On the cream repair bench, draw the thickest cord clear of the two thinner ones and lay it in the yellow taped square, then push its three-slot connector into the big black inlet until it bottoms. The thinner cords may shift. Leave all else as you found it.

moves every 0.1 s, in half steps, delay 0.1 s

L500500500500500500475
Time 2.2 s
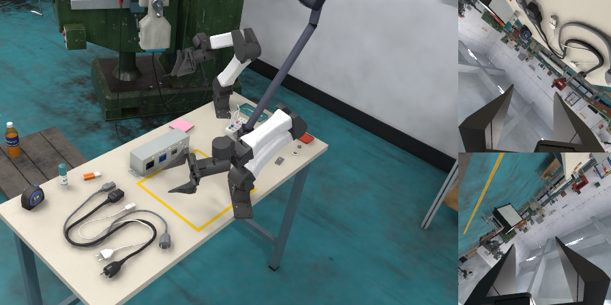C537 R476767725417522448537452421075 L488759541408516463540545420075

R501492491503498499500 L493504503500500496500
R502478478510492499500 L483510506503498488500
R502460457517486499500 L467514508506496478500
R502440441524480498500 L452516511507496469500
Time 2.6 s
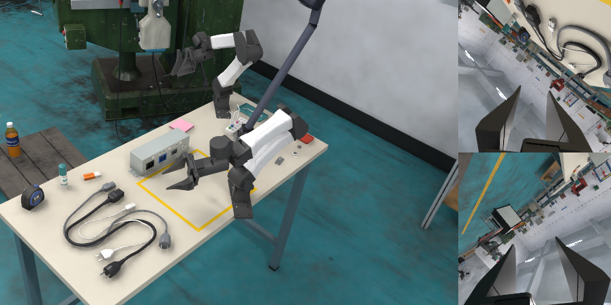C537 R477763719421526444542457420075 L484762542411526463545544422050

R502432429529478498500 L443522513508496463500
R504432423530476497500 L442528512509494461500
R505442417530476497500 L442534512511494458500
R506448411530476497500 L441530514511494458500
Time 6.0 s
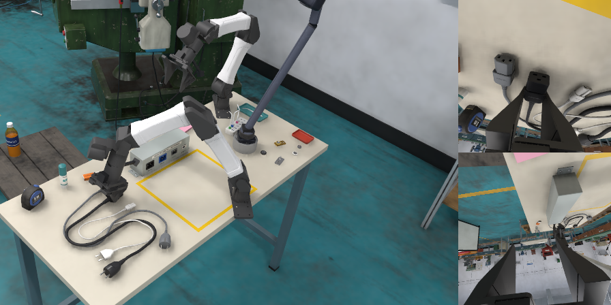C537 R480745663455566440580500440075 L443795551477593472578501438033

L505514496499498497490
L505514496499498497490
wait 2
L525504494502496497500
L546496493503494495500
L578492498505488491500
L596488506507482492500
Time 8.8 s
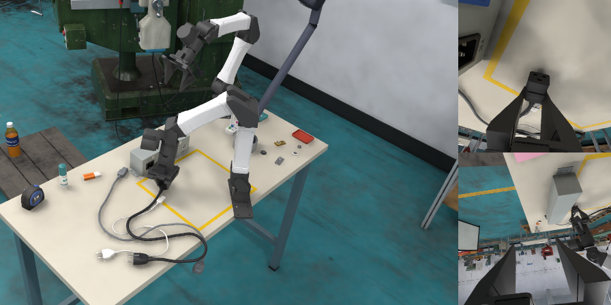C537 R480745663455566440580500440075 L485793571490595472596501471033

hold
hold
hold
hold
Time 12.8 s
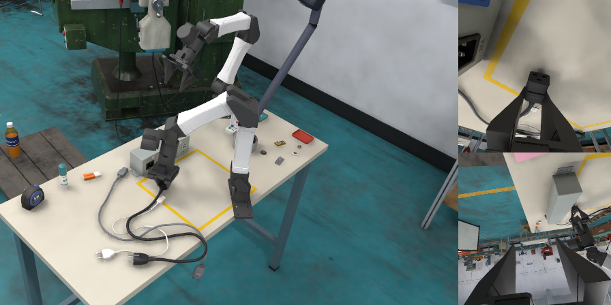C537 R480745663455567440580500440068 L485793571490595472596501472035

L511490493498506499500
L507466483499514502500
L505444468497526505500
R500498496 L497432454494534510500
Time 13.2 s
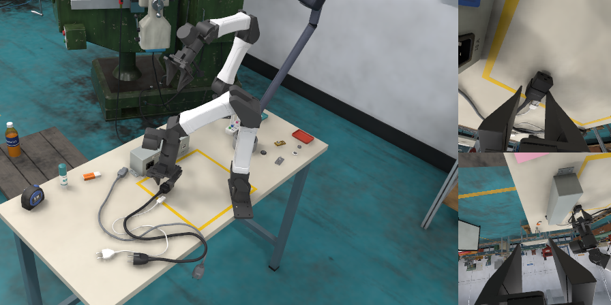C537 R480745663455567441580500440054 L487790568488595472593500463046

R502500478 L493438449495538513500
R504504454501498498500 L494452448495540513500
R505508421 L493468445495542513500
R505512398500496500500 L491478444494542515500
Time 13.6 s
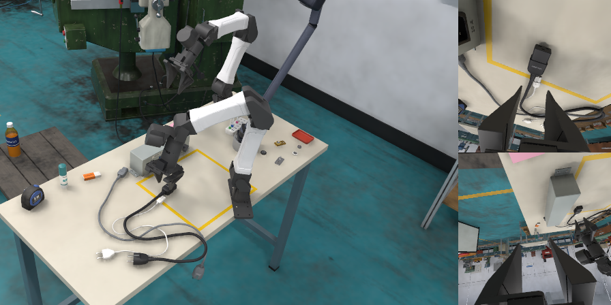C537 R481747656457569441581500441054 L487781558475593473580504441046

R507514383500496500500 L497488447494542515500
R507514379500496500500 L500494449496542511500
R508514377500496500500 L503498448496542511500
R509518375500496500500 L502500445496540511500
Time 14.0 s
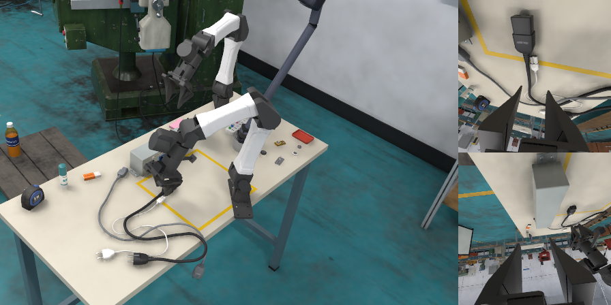C537 R483751632460570441583500444054 L486780547460589479558508419046

R507522374500496500500 L504500446493540512500
R507528374500496500500 L504498446493542512500
R504532379500496500500 L503498448493542512500
R504538384 L503500448495542513500
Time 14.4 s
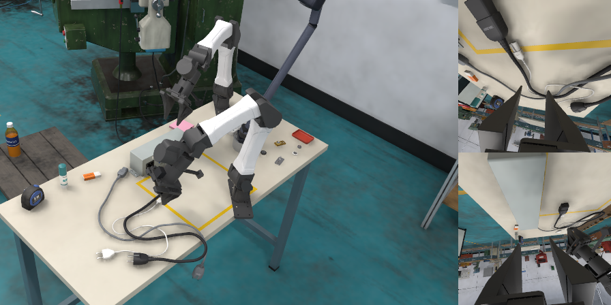C537 R484757611462571440585501447054 L486779537449585487534507406046

R501546384499498497500 L503504448496542511500
R500554386501498498500 L500504449494542510500
R497560387500498500500 L497498447493542512500
R497564391500498500500 L493494445493542512500
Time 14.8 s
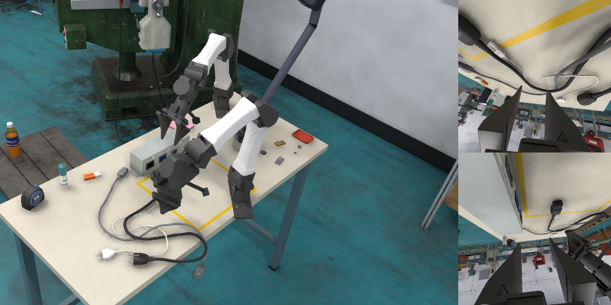C537 R484764593463571440585500448054 L487780530442582498511505401046

R497572391501498498500 L494492443495542513500
R497574398501498498500 L497494447496540511500
R501566417503498499500 L500498456497534510500
R502554438 L502500466496526507500
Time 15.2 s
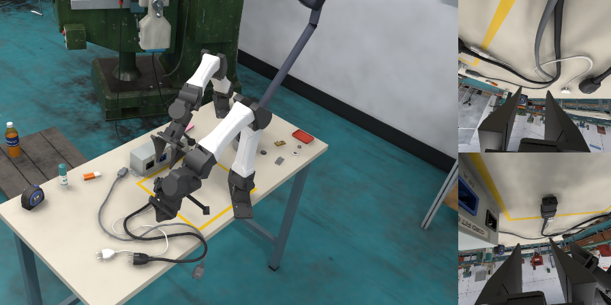C537 R483776573465571439587500450054 L487779519437577511483501401046

R503536464 L501500479
hold
L498498496502502501500
hold
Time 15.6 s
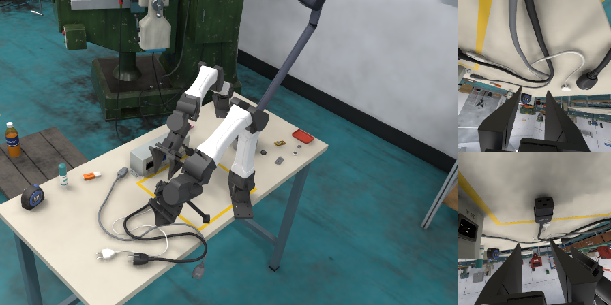C537 R483778570465571439587500450054 L487779518437577513479500402046

L498498496
hold
R505516499 L499500497502500501492
R510526494504506498500 L504504500502494501500
R515540490507512497500 L510512506501486503500
R520556486507516497500 L521522512501474503500
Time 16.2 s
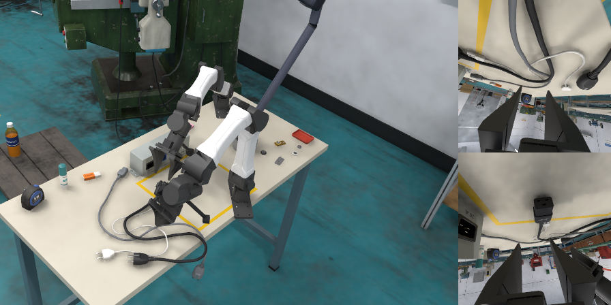C537 R484780569464571440586500449054 L487780518437577512481500402046

R523566485507518497500 L528526516501466503500
R521562489507514497500 L530530516498462503500
R514552492504510498500 L529534515497462505500
R508538495 L523538512498466503500
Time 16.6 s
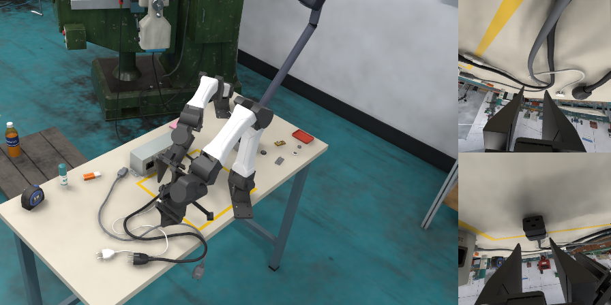C537 R487789567461574445581500441054 L491785521434576500501500400038

R505530496 L517536507499474502500
L507530504499482502500
L502524504499488502500
L501514503
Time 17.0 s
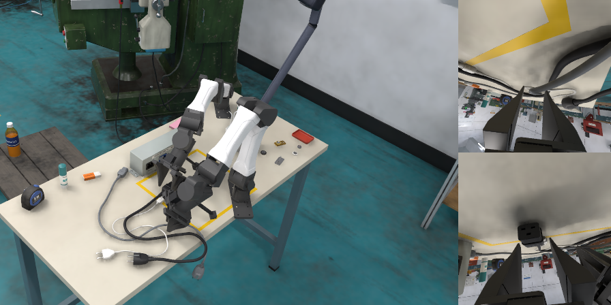C537 R487790566460573445580499440054 L494792522434575489518501402038

hold
hold
hold
R505534503 L501502503500498500462
R505540503
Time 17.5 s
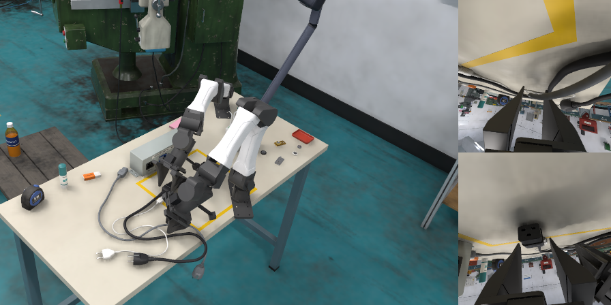C537 R487790566460573445580499440054 L494793522434574488518500402038

R505542503
R505536503
hold
hold
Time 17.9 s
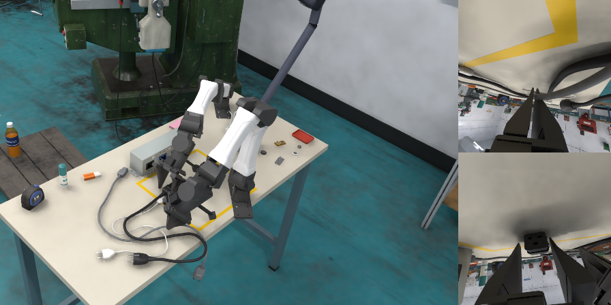C537 R487793566460574445580499440054 L494793522434574488519501402005

hold
hold
R503526502503502499460 L508490502499492502500
R503526502503502499460 L515474502498484503500
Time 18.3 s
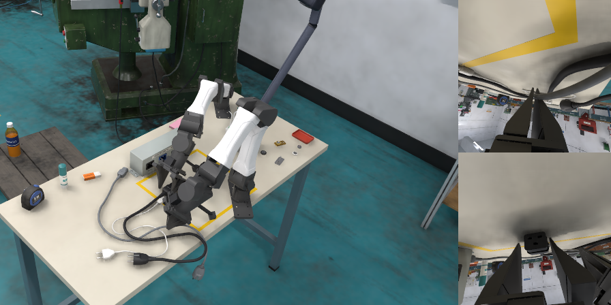C537 R488793566460574445580499440049 L494792522434574487520501402005

R503526502504502500460 L523450504497472505500
R503524502504502500467 L528428507497464505500
R501510503 L531410507498458508500
R498498503 L529398506497460510500
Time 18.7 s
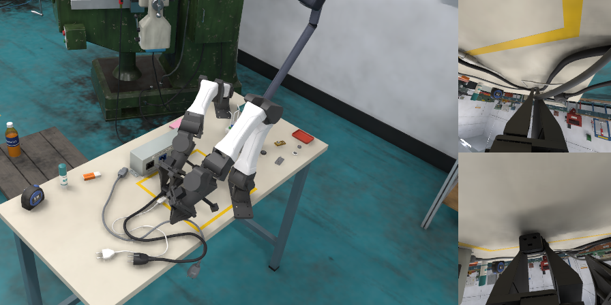C537 R487793566460574446580499440032 L499781523436572473540500408005

R499494509503506499500 L519378500493466512500
R503496518502510501500 L509364496492474514500
R502498536502518501500 L500358496491484515500
R502494552502522501500 L493358496489490514500
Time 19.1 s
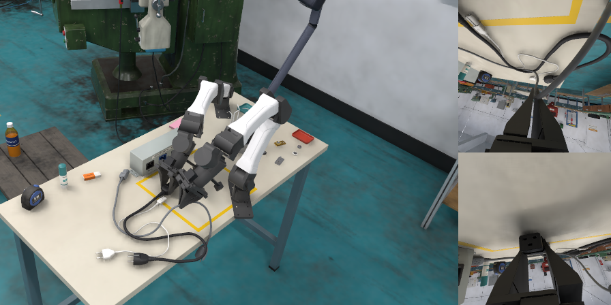C537 R488793568458574447577499436032 L503761524439568460555501416005

R501492561503526499500 L481356493489494514500
R502490559502528501500 L464348490486498520500
R503488558502528501500 L452350488485500521500
R503486558502528501500 L445362491487502518500
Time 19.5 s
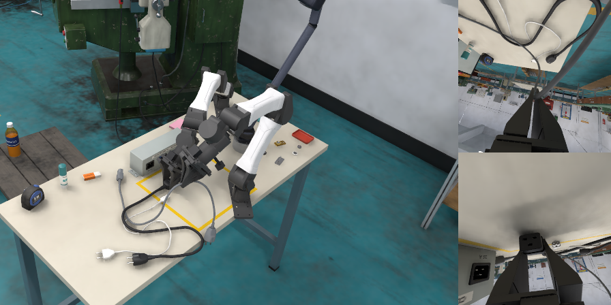C537 R488793577450574455566499425032 L499738524435562456556500417005

R501486557502528501500 L437370493490504517500
R499484553501526503500 L430374493490504517500
R499482548501524503500 L423374492489504519500
R499482541501518503500 L419372492486506520500
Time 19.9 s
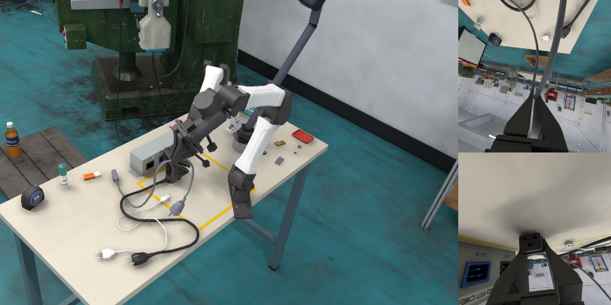C537 R489792586444575463554499416032 L487717523429555456553501415005

R500484528501512503500 L422376491486506520500
L424378490489506519500
R500490512502504501500 L422376491489504519500
L422376491488504521500
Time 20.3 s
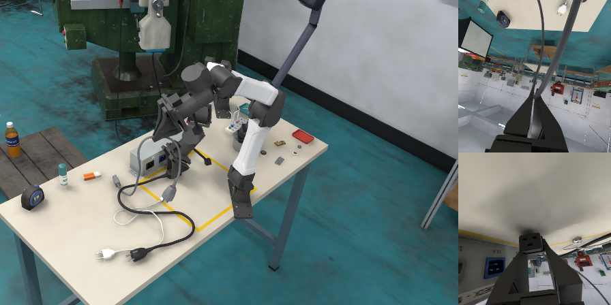C537 R489792588442574465551499414032 L475700522423548457549501413005

L431394494489504519500
L449422495491502515500
L472454497
hold
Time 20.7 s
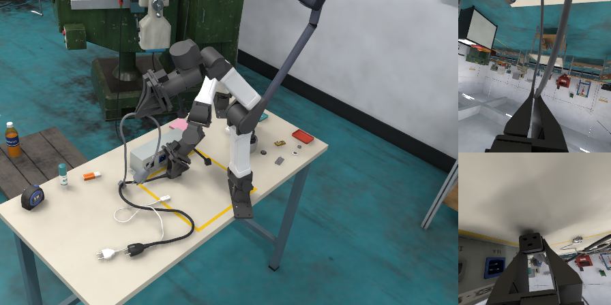C537 R489792588443574465551499414032 L464685521419540458546500411005

L493484496
L493482496
hold
hold
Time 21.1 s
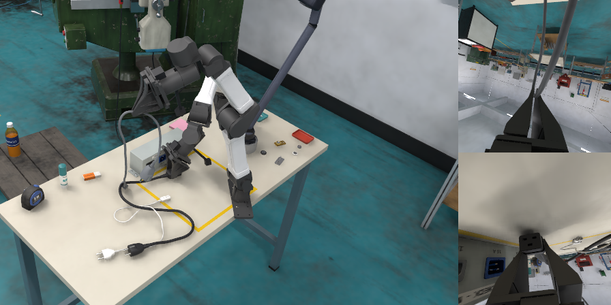C537 R489792588443574465551499414032 L464685522419541458546500411005

hold
hold
hold
hold
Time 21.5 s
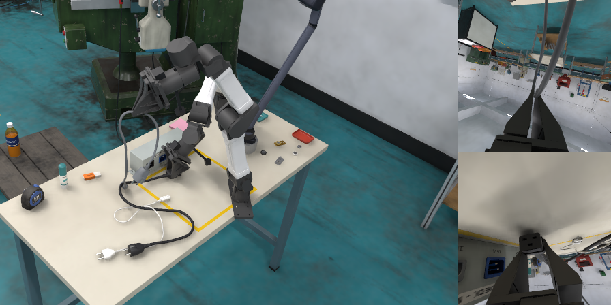C537 R489792588443574465551499414032 L464685522419541458546500411005

hold
hold
hold
hold
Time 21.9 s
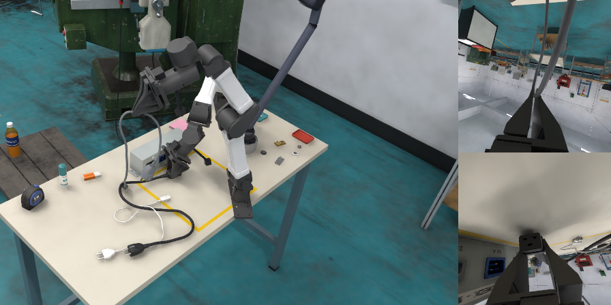C537 R489792588443574465551499414032 L464685522419541458546500411005

hold
hold
hold
hold
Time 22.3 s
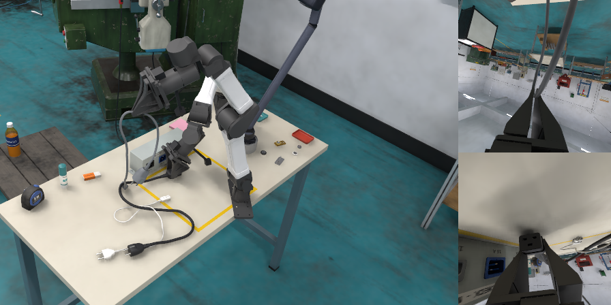C537 R489792588443574465551499414032 L464685522419541458546500411005

hold
hold
hold
hold
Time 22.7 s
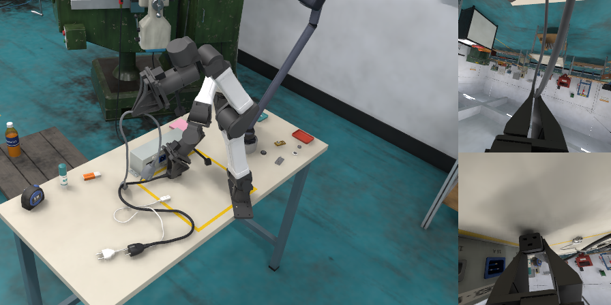C537 R489792588443574465551499414032 L464685522419541458546500411005

hold
hold
hold
hold
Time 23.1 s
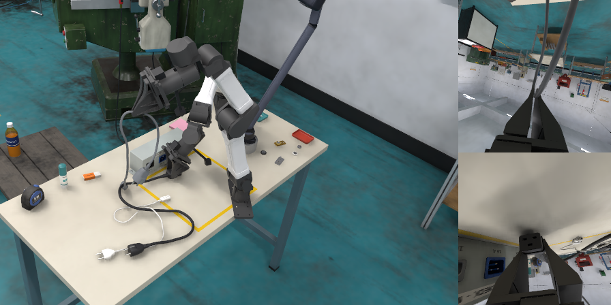C537 R489792588443574465551499414032 L464685522419541458546500411005

hold
hold
hold
hold
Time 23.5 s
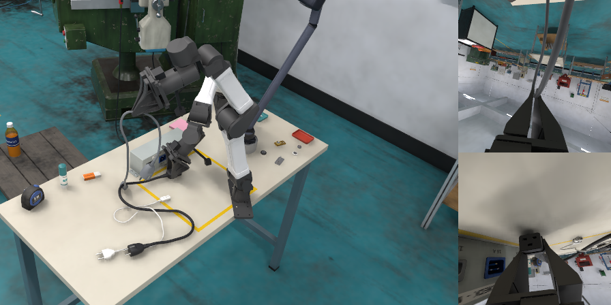C537 R489792588443574465551499414032 L464685522419541458546500411005

hold
hold
hold
hold
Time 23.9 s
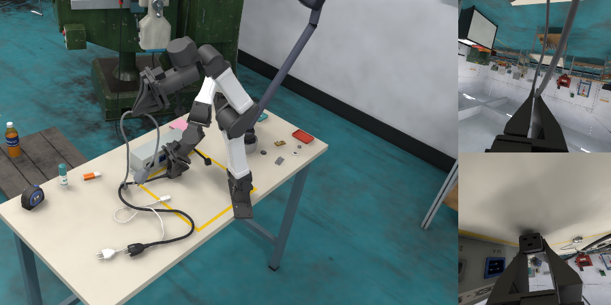C537 R489792588443574465551499414032 L464685522419541458546500411005

hold
hold
hold
hold
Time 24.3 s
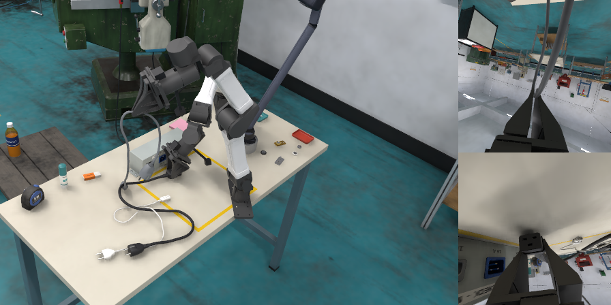C537 R489792588442574465551499414032 L464685522419541458546500411005

hold
hold
hold
hold
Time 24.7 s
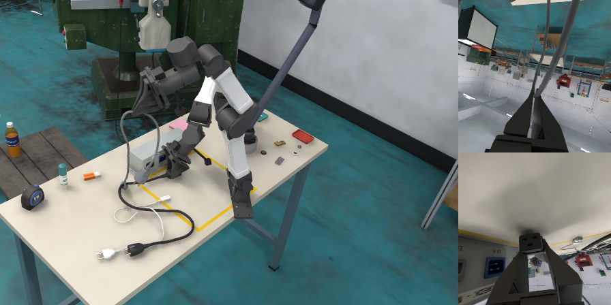C537 R489792588442574465551499414032 L464685522419541458546500411005

hold
hold
hold
hold
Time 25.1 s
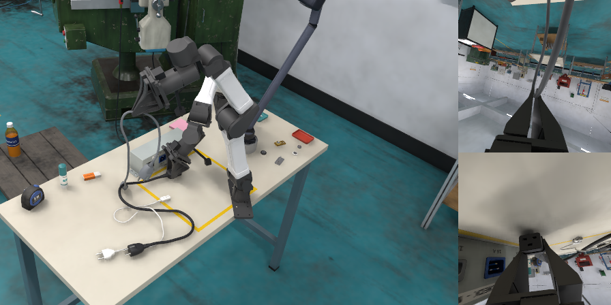C537 R489792588442574465551499414032 L464685522419541458546500411005

hold
hold
hold
L499468490495498513500
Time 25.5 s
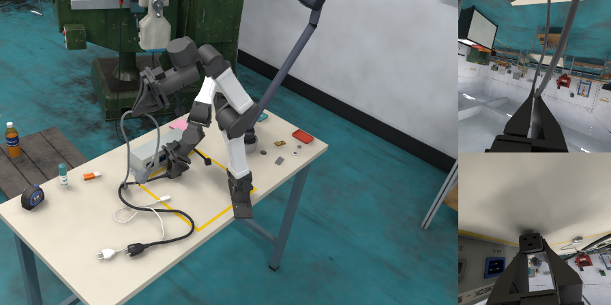C537 R489792588442574465551499414032 L464685522419541458546500411005

L505454484492498518500
L511434478487496525500
L518416469483494532500
L525398466478494538500
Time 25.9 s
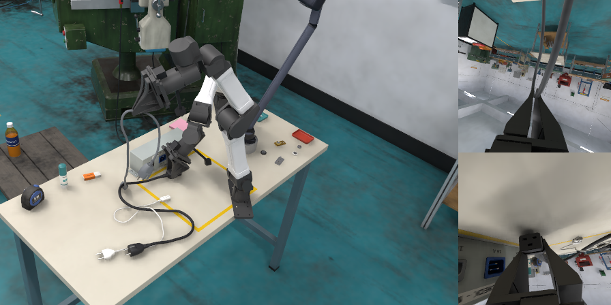C537 R489792588442574465551499414032 L465681518418536456547501412005

L530390469476494541500
L530396476478496538500
L528410484482496531500
L517438491488498521500
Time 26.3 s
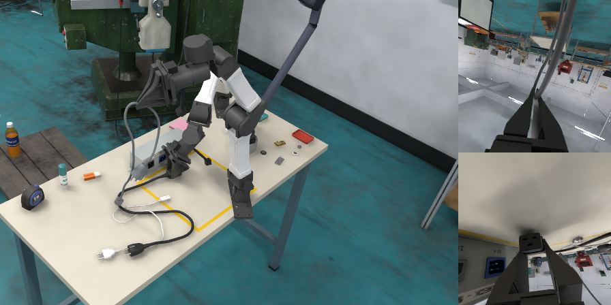C537 R489792588443574466551500414032 L469669513415518451550500413005

L512456500
hold
L502468504493502512500
L501474503
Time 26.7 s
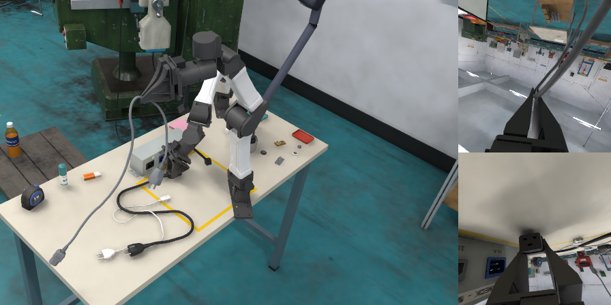C537 R489792588443574466551500414032 L470667513415515450551500414005

hold
hold
hold
hold
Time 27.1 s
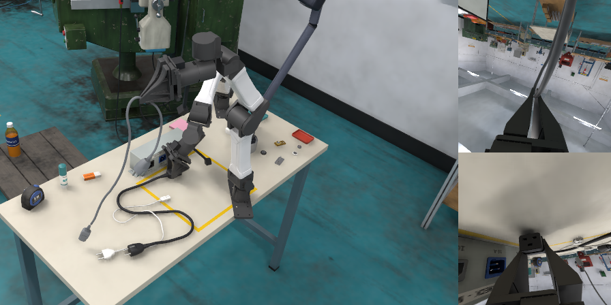C537 R489792588443574466551500414032 L469668512414515450550500413005

hold
hold
hold
hold
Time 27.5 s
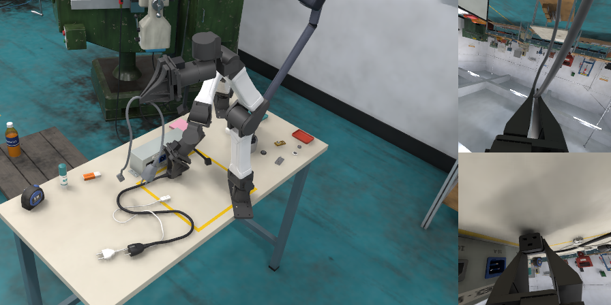C537 R489792588443574466551500414032 L469668512414515451550500413005

hold
hold
hold
hold
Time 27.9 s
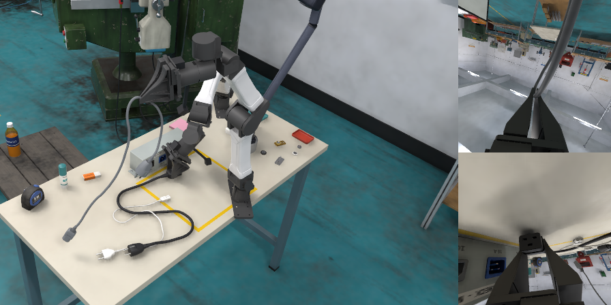C537 R489792588443574466551500414032 L469668512414515451550500413005

hold
hold
hold
hold
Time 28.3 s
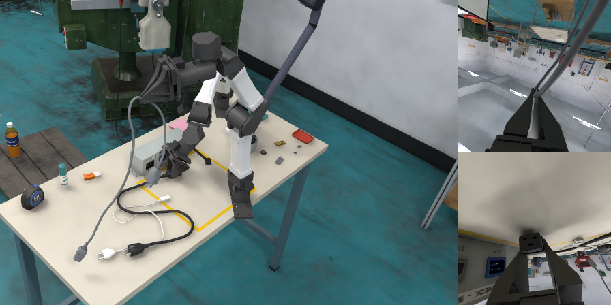C537 R489792588443574466551500414032 L469668512414515451550500413005

hold
hold
hold
hold
